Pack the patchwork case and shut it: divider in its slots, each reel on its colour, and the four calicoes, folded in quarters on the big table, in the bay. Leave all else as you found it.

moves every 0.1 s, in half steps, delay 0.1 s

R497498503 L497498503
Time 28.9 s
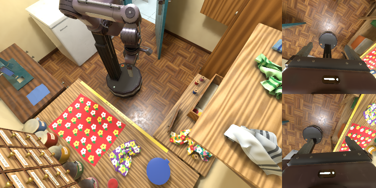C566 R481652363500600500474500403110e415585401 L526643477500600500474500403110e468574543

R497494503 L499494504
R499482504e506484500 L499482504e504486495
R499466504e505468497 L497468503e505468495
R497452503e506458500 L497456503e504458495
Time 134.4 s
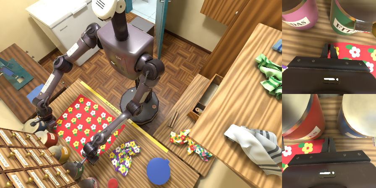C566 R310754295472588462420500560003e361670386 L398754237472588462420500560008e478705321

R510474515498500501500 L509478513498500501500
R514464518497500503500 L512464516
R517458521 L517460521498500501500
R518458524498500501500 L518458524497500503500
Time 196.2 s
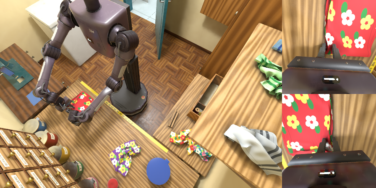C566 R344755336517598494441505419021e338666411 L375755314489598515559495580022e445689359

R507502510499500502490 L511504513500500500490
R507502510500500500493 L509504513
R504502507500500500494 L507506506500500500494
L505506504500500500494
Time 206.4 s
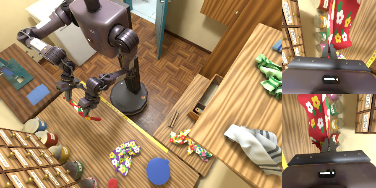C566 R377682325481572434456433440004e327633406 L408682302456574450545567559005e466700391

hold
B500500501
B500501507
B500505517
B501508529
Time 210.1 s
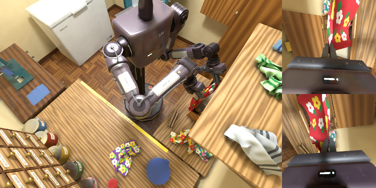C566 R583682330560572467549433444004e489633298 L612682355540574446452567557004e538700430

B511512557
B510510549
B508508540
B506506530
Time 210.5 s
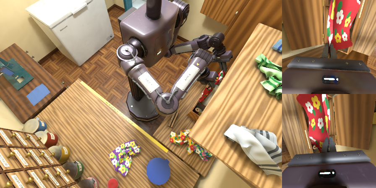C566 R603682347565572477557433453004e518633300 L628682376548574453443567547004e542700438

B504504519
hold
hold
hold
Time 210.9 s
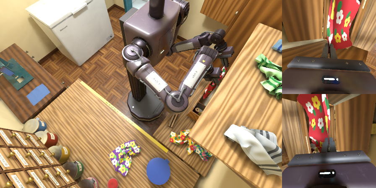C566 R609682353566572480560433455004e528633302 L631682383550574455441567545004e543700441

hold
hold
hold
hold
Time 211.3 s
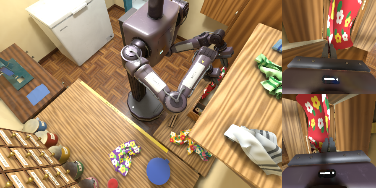C566 R608682352566572480559433455004e527633302 L631682382550574455441567545004e543700441

hold
hold
hold
hold
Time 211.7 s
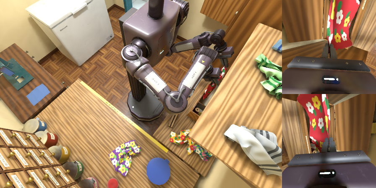C566 R608682352566572480560433455004e527633302 L631682382550574455441567545004e543700441

hold
hold
hold
hold
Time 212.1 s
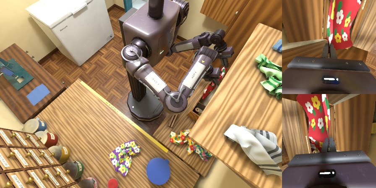C566 R608682352566572480560433455004e527633302 L631682382550574455441567545004e543700441

hold
R501502496 L501502496
R507504490e493490490 L507504490
R511508482e489478487 L513508483501500502500
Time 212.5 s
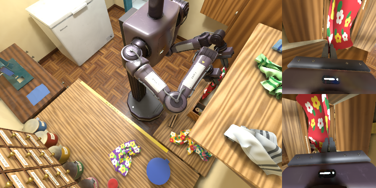C566 R609683352566572480560433455004e527634302 L632683382550574455441567545004e543700441

R514512479501500502500e489476487 L514512479
R514518481e491492489 L514518479
R511522484502502501500e492506492 L513524483501500502500
R508530488502502501500 L508530488
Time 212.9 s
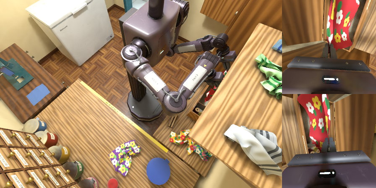C566 R612686347565573481560434455004e525630300 L635686377549575456440566546004e547700440

R504534493501500502500 L505534491501500502500
R501540496 L501542496
R498544499503500503500 L500544500501498502500
R498544501 L498544501503498503500
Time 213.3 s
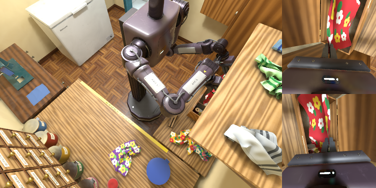C566 R614695345564575481561436453004e524633299 L637695375548577457439564547004e546700441

R498542501501500502500 L498542501503500503500
R498542499501500502500 L500544500
R498542499503500503500 L500542500501500502500
R498536499 L498538501
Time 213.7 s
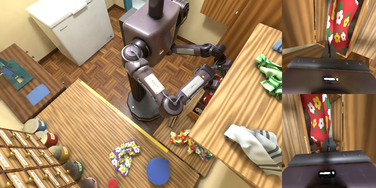C566 R614705345562576483563438452004e523638299 L637705375546578459437562548004e544700444

R498530501 L498530501501500502500
R498520501502498501500 L498520501
R498514501 L498514501
R496506501499500502500
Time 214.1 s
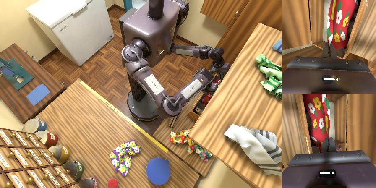C566 R614711345561577484563440452004e522641299 L637711375545579459437561548004e542700445

hold
R499498502 L498498501
hold
hold
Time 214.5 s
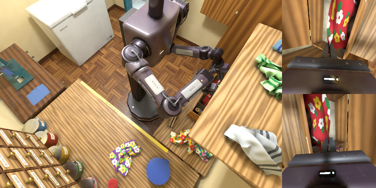C566 R614712345561578484564440452004e522642300 L637712375545579459437561548004e542700445

hold
hold
hold
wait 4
R501504498e504492501 L502504499
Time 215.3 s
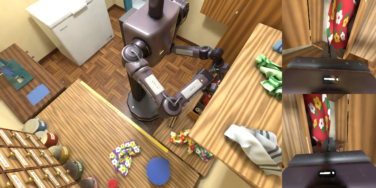C566 R614712345561578484564440452004e522642300 L637712375545579459437561548004e542700445

R505510495e502496499 L505512497501500502500
R510516494502500501500 L508518494
R512522493 L512522493501500502500
R515526490501500502500 L517524490503500503500
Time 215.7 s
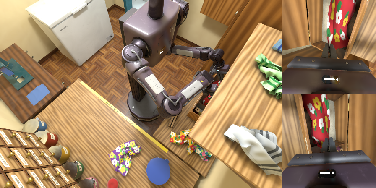C566 R615714344561578484564440451004e523642300 L638715374544580460436559549004e543700444

R518526486503500503500 L521526485503500503500
R526526482505500504500 L526528482503500505500
R529528477505500505500 L529528479505500505500
R527526477503500505500 L527526477505498505500
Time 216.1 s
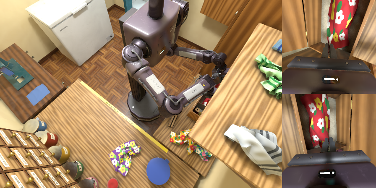C566 R620720341559580486565443450004e524644302 L644721371541582462434556550004e548700441

R526524480503500505500 L526524480503498505500
R524522480505500505500 L524522482503500505500
R524522480505500505500 L524522480505500505500
R524522480503500503500 L524522480
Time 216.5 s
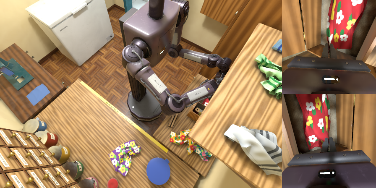C566 R626726337555582488567447448004e527646305 L649726367539585464432553551004e556699436

R524524480503500503500 L524524480503500503500
R522526479503500503500e524506525 L524526480503500503500
R524526482501500502500 L524526482503500503500
R524526482501500502500 L524526482501500502500e529484471
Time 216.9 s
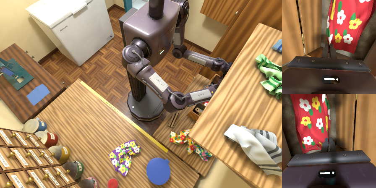C566 R633733331552585491569452447004e531647309 L656733361535587467430548553004e563697432

R522526481503500503500 L524526482501500502500
R522526479 L522526481501500502500
R522528481501500502500 L522526481503500503500
R519524485501500502500 L521522485
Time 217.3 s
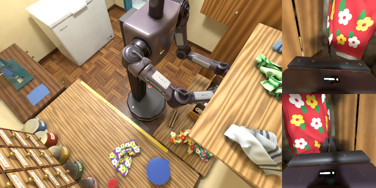C566 R639739327551586492570454446004e536650316 L662739357533589468429546554004e569694427

R515516485501500502500 L516518488501500502500
R507512490 L511512491
R504508495 L506506493
R499502498500500500500 L501502498
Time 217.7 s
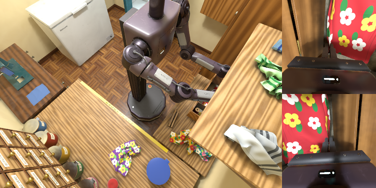C566 R643743324549587493571456445004e540652324 L666744354532590469429544555004e575690424

hold
hold
hold
hold
R494496500
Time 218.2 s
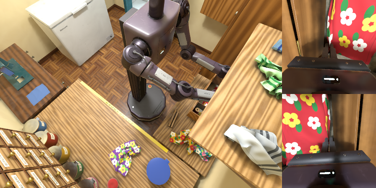C566 R644744323549587493571456445004e541652325 L667745353532590469429544555004e575690424

hold
hold
hold
R496504499 L498504499501498502500
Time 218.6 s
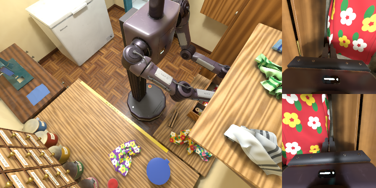C566 R644744323549587493571456445004e541652325 L667745353532590469429544555004e575690424

R499510498501500502500 L501510498
R499512498 L501510498501500502500
R496508499501500502522 L500510500501500502522
hold
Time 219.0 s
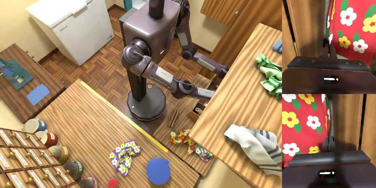C566 R645747322547588494572457445004e542653329 L667747353530591470428542555004e577689423

R493498502
hold
hold
hold
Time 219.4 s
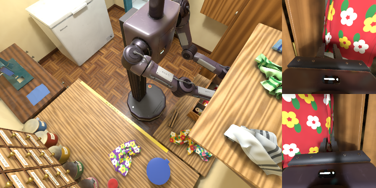C566 R645747323547588494572458445022e543654332 L668747353530591470427542555026e577689422

hold
L498498499
hold
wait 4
R489494501
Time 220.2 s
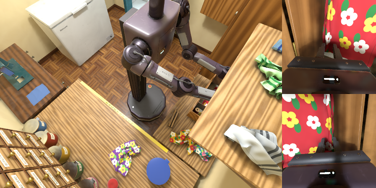C566 R645747323547588494572458445026e543654332 L668748353530591470427542555026e577688422

hold
R492496500
hold
hold
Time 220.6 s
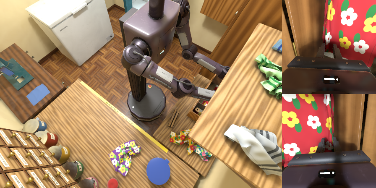C566 R644747323547588494572458445026e543653330 L668748353530591471427542555026e577688422

hold
R491488504 L493488502
R488478505500500500503 L490478506501500498503
R484464506 L488466507
R481456509502500501504 L485458510
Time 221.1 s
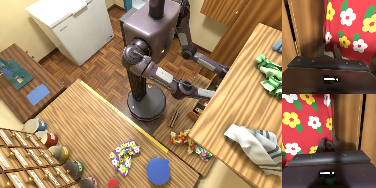C566 R644745323547588494572458445026e542652327 L667746353530591471428542555026e576689423

R478448512 L480450513501502502500
R476446518502498501500 L477448514501502502505
R474448520503498503500 L476450518503500503500
R467454522504500507503e493474479 L471452521505500505500
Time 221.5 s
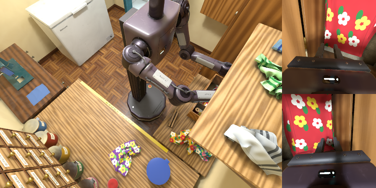C566 R640735326547588495572459445030e537648316 L663735356529591471428541555031e573692425

R463456527506500508500e497476482 L466456524504500507500
R463458529506500508500e492482483 L464458525506500508503
R461458526506500508500e494484486 L463458527506500508500
R461458526506500508503e492482485 L463458527506500508500
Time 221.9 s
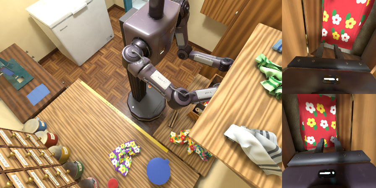C566 R633725331542591499575465443033e534642311 L657726361525593474426535557034e570693427

R466466526505500505500 L468464524505500505500
R473470521505500505500 L474470520505500505500
R479478515 L480478513
R485486510501500502500 L487484509503500503500
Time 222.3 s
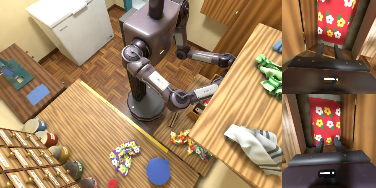C566 R626717337538593502576471442036e532639307 L650718366521595478424530558034e568695428

R490492506 L491492504
L496496501
L498498501
hold
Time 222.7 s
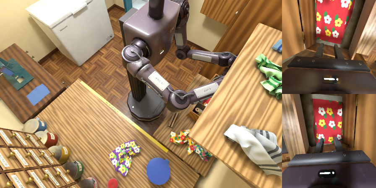C566 R624715338536593503576472442036e531639306 L648716367519596479424528558034e568695428

hold
hold
R500500500
R502500501
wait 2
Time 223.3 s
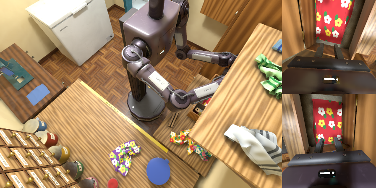C566 R624716338536593503576472442036e532639307 L648716367519596479424528558034e568695428

hold
B500499496
B499498486
B498497472
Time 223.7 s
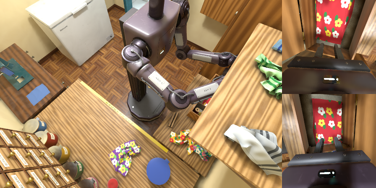C566 R624716337536593502576472441036e531639307 L648716366519596479424528559034e568695428

B496495459
B496494448
R494498498 B495493439
B494492432
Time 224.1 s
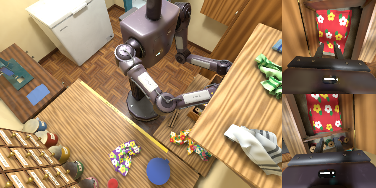C566 R609716320536593497567472431036e516639303 L637716345516596477433528569034e567695419

B494491428
B494491428
B494492430
B495492435
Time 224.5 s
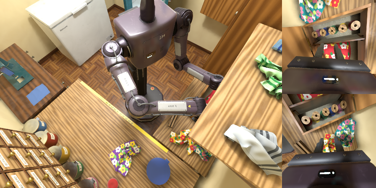C566 R585716299535593491553472420036e487639301 L617716318511596474448528581034e562695403

B496493442
B496494452
B497496464
B498497477
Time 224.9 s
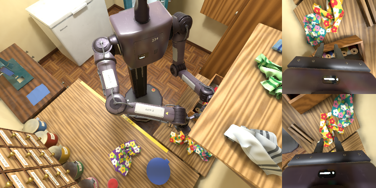C566 R559716284533593484537472411036e463639303 L594716297507596473463528589034e555695390

B499499490
hold
hold
hold
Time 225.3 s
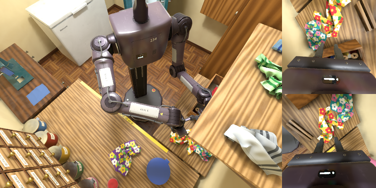C566 R552716281533593483533472410036e457639305 L588716293505596472467528590034e553695388

hold
hold
hold
hold
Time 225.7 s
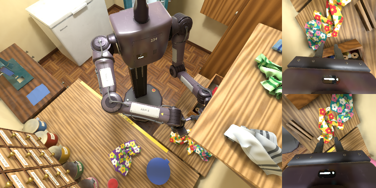C566 R553716282532593483533472410036e458639305 L588716293505596472467528590034e553695388

hold
R497508503502504499500 L498508501504500499500
R494520507507508498500 L498520501509498498500
R490534507513514497500 L495534503513496497500
R489542509516518494500 L495544503515496498500
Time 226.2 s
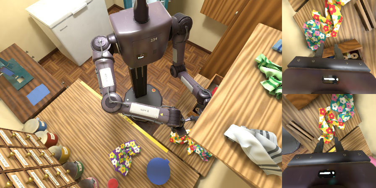C566 R552717282533593484531473409036e457640305 L588717293506597475467526591034e554694387

R486550513519520493500 L493552502519494497500
R486554513521522493500 L493556504522494496500
R488552513523524494500 L493554504521494498500
R490546512521522493500 L495548503521494498500
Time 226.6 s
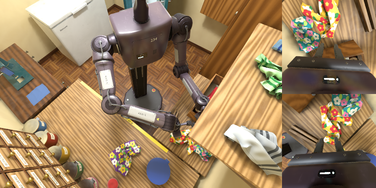C566 R550727284534593491517485403036e455648307 L587728293508599488464514592034e559693385

R492542508514516496500 L497542503515496498500
R494542507507508498500 L497540503507498498500
R496542507 L495542503
R496542505 L498542501
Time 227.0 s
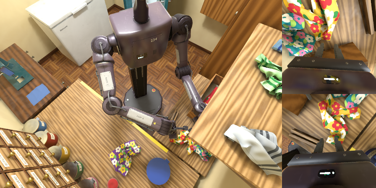C566 R548739285537593499502498400036e454655309 L586740294510599503460502592034e561690382

R497538503500500500500 L498540501
R498534501 L498534501
R498530501 L498528501
R499524502 L498522501
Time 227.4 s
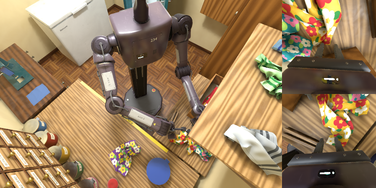C566 R548748286537593499502498400036e456658311 L586749294510599503460502592034e561690382

R499516504 L499516502
R498510501 L499510504
L499504502
hold
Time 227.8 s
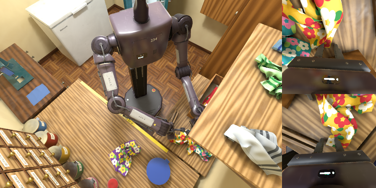C566 R548753286537593499502498400036e457660312 L586754294510599502460502592034e561690381

hold
R498498501
hold
R498500501 L497500503
L497502503
R499500504 L499504502
